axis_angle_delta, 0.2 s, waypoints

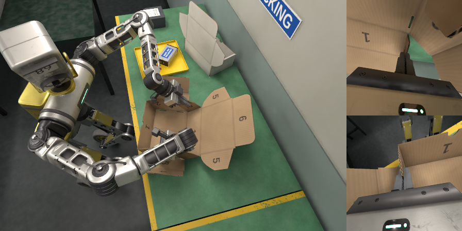R 424 -165 58, -61 -2 -79, -3 100 0, 2. L 541 78 79, 71 3 -71, -4 100 0, 2. Base. Camera 537 -459 881, -6 50 -86, 99 12 1

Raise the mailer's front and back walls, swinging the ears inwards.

right position: 0.2 0.0 0.0; rotation: 0.12 0.99 0.00 2.1; gripper: 4.0
left position: -0.2 -0.1 -0.1; rotation: -0.16 -0.98 -0.15 0.8; gripper: 0.0
